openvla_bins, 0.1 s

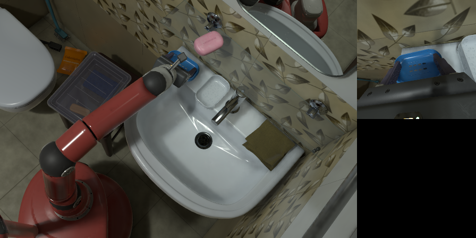R 12 -194 1307, 39 -40 83, 82 57 -11, 84. Camera 2046, 10 -32 -94

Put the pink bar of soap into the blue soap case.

128 127 126 128 128 128 194
